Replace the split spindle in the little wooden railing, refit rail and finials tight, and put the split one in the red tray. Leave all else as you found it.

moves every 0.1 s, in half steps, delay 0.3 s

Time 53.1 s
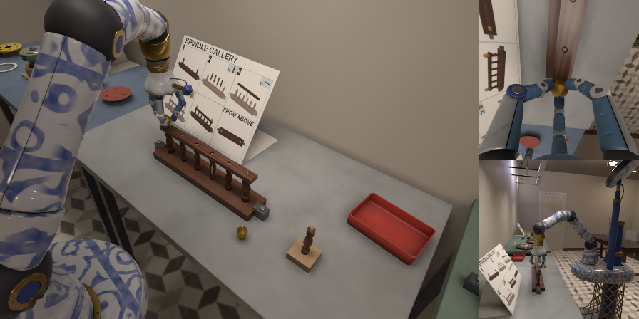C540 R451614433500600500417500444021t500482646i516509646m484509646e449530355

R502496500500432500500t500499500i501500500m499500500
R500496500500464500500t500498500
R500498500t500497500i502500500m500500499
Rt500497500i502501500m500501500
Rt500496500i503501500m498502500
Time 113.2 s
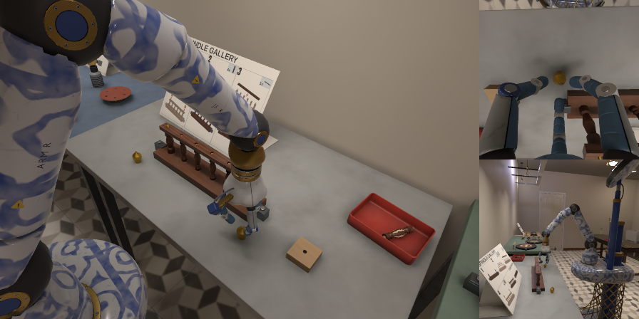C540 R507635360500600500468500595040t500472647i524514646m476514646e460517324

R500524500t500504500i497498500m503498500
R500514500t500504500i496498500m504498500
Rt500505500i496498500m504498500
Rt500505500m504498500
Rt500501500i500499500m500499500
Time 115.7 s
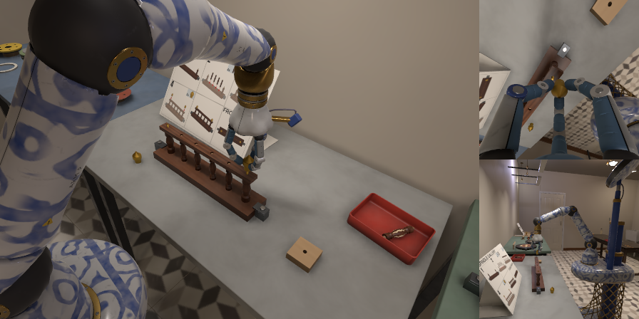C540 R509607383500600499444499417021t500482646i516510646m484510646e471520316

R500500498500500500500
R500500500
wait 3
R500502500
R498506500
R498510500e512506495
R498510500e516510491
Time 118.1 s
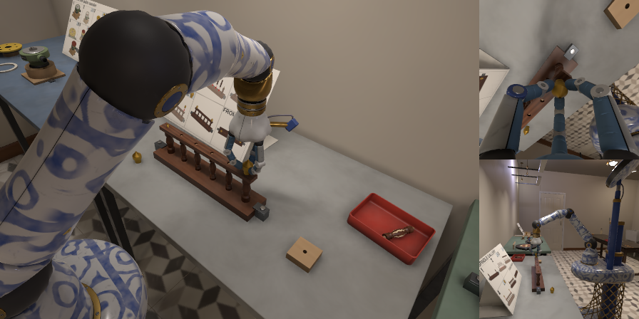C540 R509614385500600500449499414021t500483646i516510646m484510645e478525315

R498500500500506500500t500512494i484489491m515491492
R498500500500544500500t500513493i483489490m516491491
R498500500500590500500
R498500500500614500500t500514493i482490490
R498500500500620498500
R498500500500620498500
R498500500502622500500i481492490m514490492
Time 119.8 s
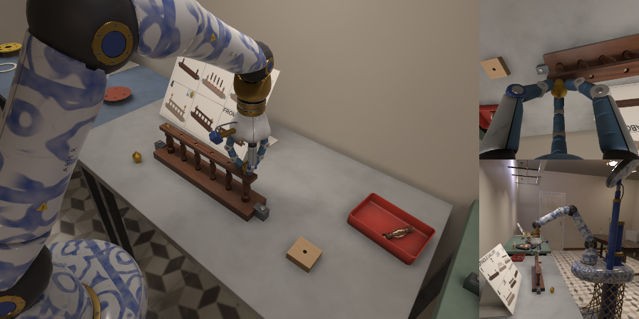C540 R509614385500600499497501600021t500482646i516509645m484509646e464519326

R498500500500620500500
R498500500500620500500
R498500500500620498500
R498500500500620498500
R498500500502620498500
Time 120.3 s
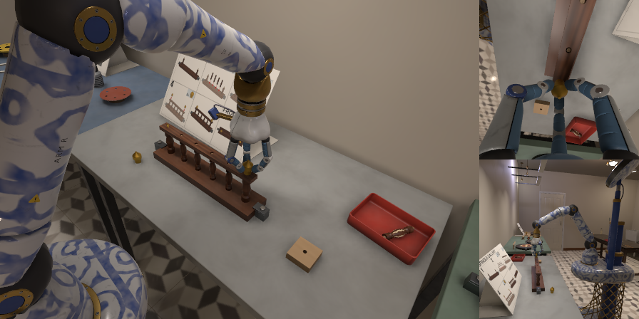C540 R508614385500600500589501545021t500483646i516510645m484510646e459518330

R498500500502622498500
R498500498500620500500
R500502498500620500500
R498502498500620498500e491502511
R498500498500622498500
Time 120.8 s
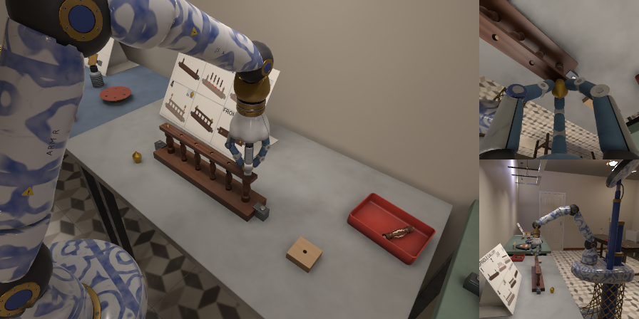C540 R508614385500600500580500439021t500483645i517510646m484510646e455518333

R498502498500620500500
R498502498500616500500
R498502498500596500500
R498502498498572500500
R498504496498560500500e478508527
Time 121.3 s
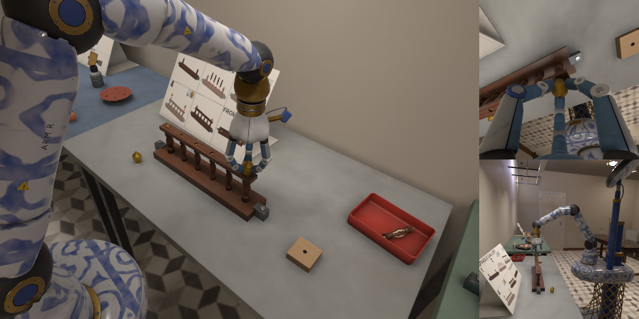C540 R509614386500600500479500402021t500482646i517509646m485510646e452519337

R496506494498556500500t500513494i482493491m513491492e449522561
R496504496498548500500t500506498i492497497m506496497e438534576
R496502498498536500500t500501500i501501500m501501500e448538567
R498502498500520500500t500500499i502501500m500502500e468528542
Rt500500499i502502500m499502500
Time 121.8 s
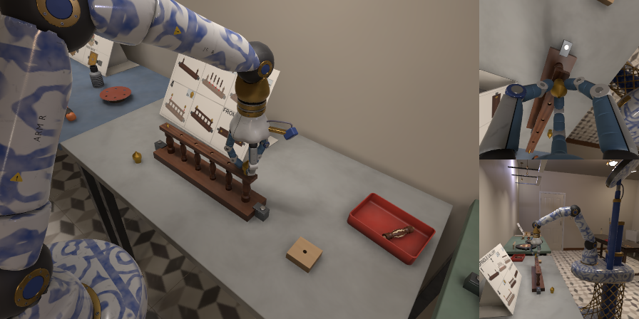C540 R509614385500600500424500435021t500481646i517508645m485509646e445521345

Rt500499499i502502500m498502500
Rt500499500i502502500m497502500
R498502498498498500500t500499500i501501500m498501500
R500500498498464500500
R500500500500416502500
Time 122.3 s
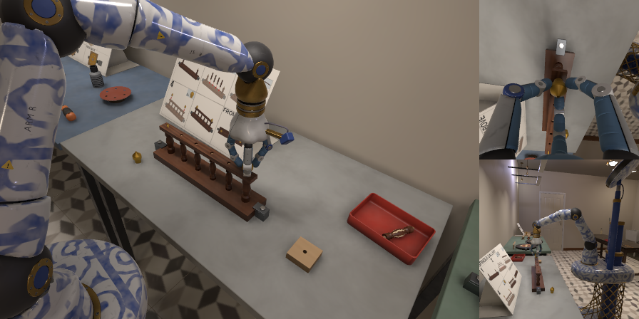C540 R508614385500600501411500454026t500478646i519509646m483510646e438526354

R500498500500388502500
R500498500500380500500
R500498500500378500500t500501499
R500498500500380502500t500500499m499501500
R502498500500380502500t500499500i501501500m498501500
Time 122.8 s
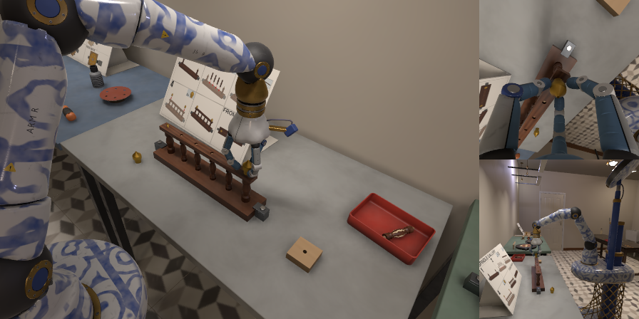C540 R508614385500600499445499416029t500477646i520510646m481511646e440524350

R500500500500380502500i501501501
R500500500500380502500
R500500500500380502500t500499501i501501501m499500501
R500498500500380502500i500501500
R500498500500380502500
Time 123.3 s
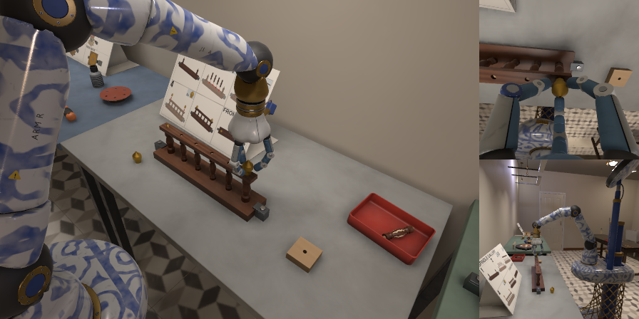C540 R508614385500600499552499415031t500477646i521511646m480512646e445521344

R500500500500380502500
R502500500500380502500
R502498498500382502500
R500498500500380502500e509496489
R500500500500380502500
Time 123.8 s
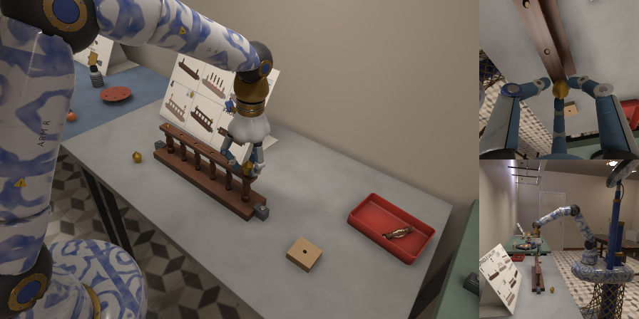C540 R508614385500600500599500510033t500476647i521512647m479512647e450519338

R500500500500380500500
R500500500500380500500
R500498500500380502500
R500498500498380502500
R500500500500380500500
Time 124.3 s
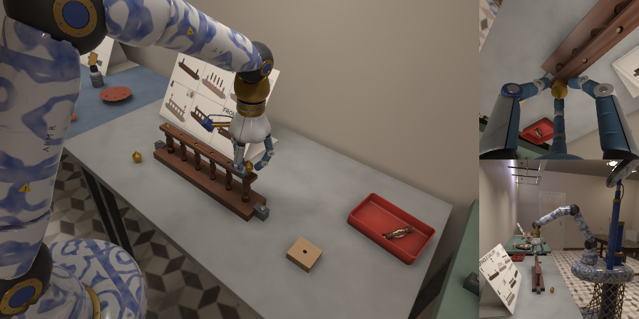C540 R508614385500600500534500594033t500476647i521512647m479512647e454518335

R500500500500380500500
R500498500500380500500
R500500500500382502500
R500500500498380502500
R502500500498380500500
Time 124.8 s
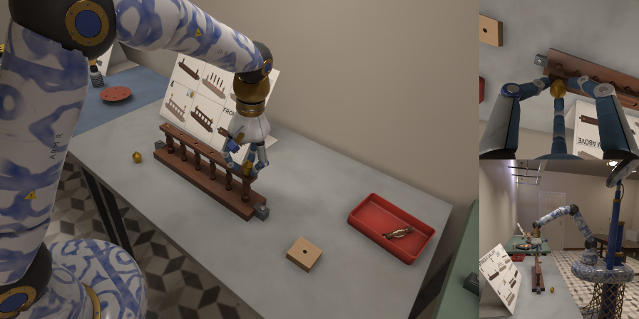C540 R508614385500600500438500579033t500476647i521512647m479512647e458518330

R500500500500380500500
R500500498500398502500
R500498500500426502500
R500498500500442500500
R500500500500446500500e519504483
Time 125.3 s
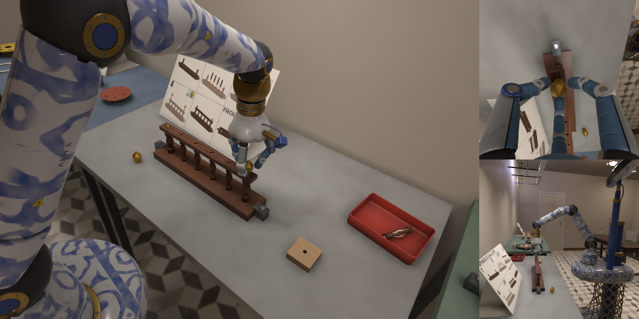C540 R508614385500600500405500468033t500476647i521512647m479512647e462519327

R500502500500450500500t500505500i496498500m504498500e546514463
R502500500500462500500m505497500e557522453
R502498500502474500500t500505500i496498500e548522461
R500498500t500501500i496497500m505497500
Ri496498500m501500500
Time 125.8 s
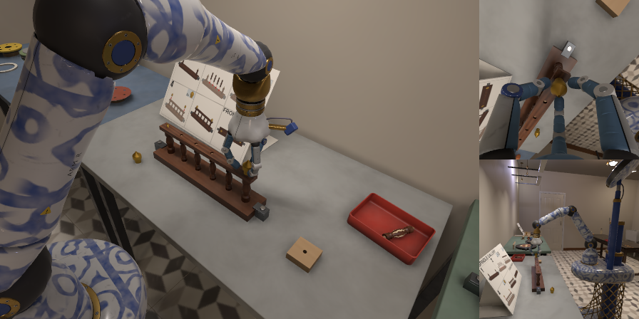C540 R508614385500600499439499421032t500476647i521512647m479512647e468520322

R498500500500500500500i498499500
Rt500507497i494497496m507496496
Rt500512495i488493493m514492493
R500500500500504500500t500513494i487493492m515491492
R500498500500540500500t500511495i487493493
R500498500500586500500
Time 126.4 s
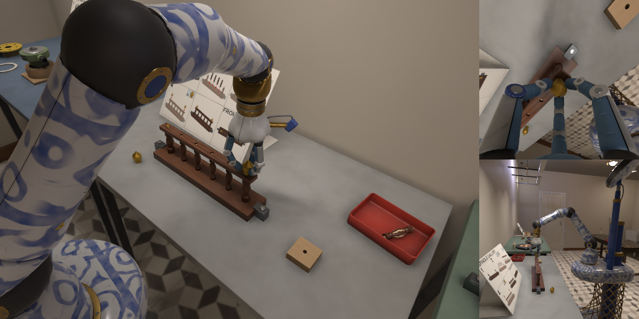C540 R508614385500600500449500414024t500479647i517509647m483510647e474523317

R500498500500612500500t500512495i486493493
R500498500500620500500t500513494i484492492m516490491
R498498500500622498500t500515494i482491491m517489490
R498498498500620498500t500515493i481491490m518488489
R500498498502620498500
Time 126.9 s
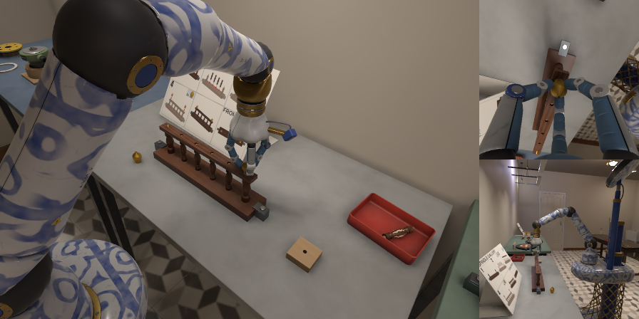C540 R508614385500600500419500442021t500481646i516509646m485509646e471522319

R500498500502620500500i482491490
R498498498500620500500
R498498498500620500500
R498498498500620500500
R498500498500620500500
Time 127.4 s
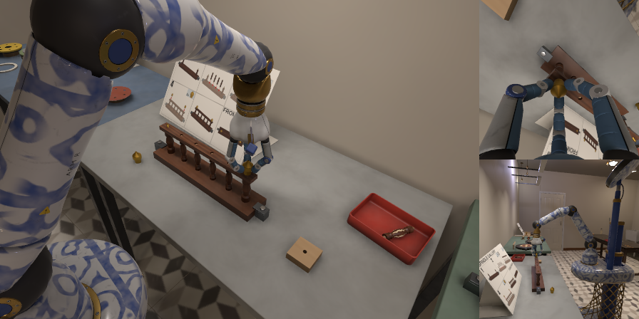C540 R508614385500600500419500558021t500481646i516509646m484509646e466519324

R498500498500620500500
R498498498500620498500
R498498498500620498500
R498500498500620500500
R498500498500620500500
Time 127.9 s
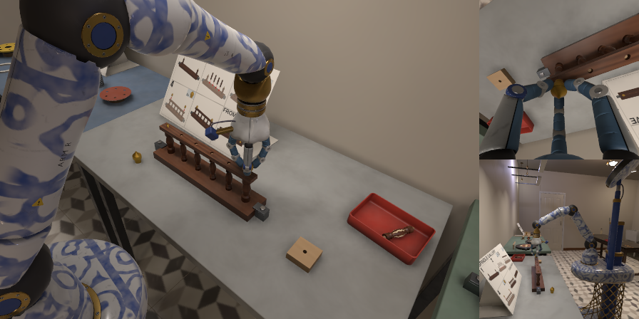C540 R509614385500600500507500600021t500481646i515509646m484509646e461519328

R498500498500620500500
R498500498500620498500
R498500498500620498500
R498500498500620500500
R498500498500620500500
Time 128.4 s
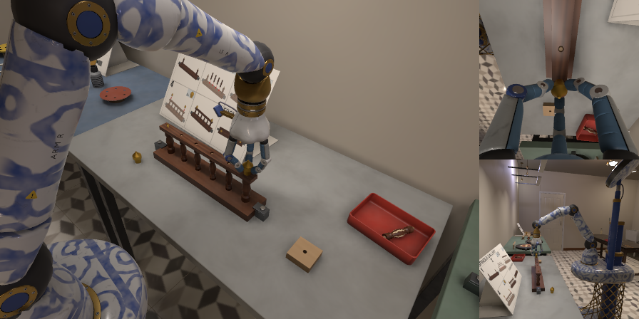C540 R509614385500600500596500527021t500482646i516509646m484510647e457518332

R496500498500620498500
R496500498500620498500
R498500498500620500500
R498500498500620500500
R498500498500620500500i480491489m517486489
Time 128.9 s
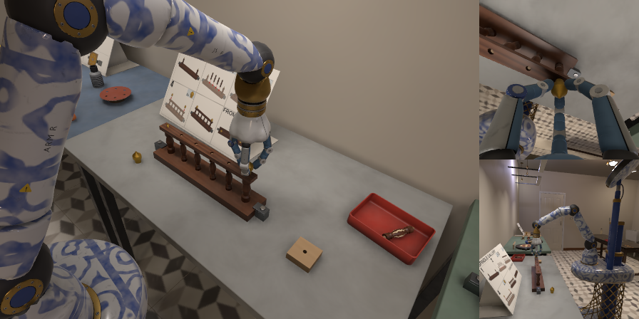C540 R509614385500600500566500425021t500482646i516509646m485510646e453519336

R496500498500618500500
R496500498498598500500
R496500498498574500500e494502508
R498500498498560500500
R496502498498556500500e468514538
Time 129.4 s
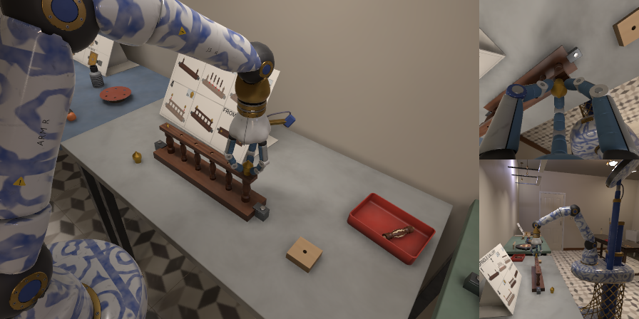C540 R509614385500600501461500408021t500481646i516509646m485509646e449520340

R496502498498550500500t500508497i490496496m509494496e446530565
R496502498500538500500t500501500i501500500m501501500e446536567
R498500498500522500500t500499500i501501500m500501500e463530548
R498502500498510500500i502502500m499501500
Rt500499499m498501499
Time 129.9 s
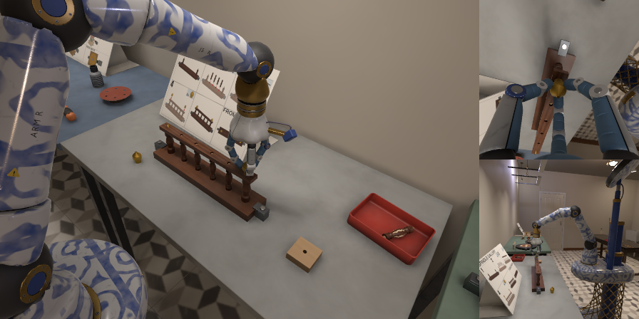C540 R509614385500600500416500445021t500480647i516508646m484508646e442523348

Rt500499499i502502500m497502500
Rt500497499i503502500m497502500
hold
R500500498500492500500
R500498500500450500500m498501500
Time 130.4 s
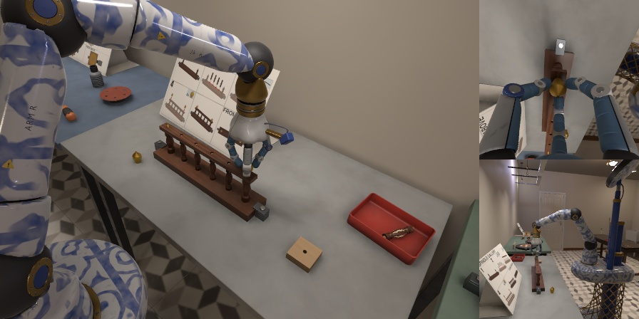C540 R508614385500600500411500454027t500477647i518510646m482510646e438527354

R500498500500404500500i501501500m498501500
R500500500500384502500t500501501
R500500500500380502500m499501500
R502498500500380502500
R500498498500380502500
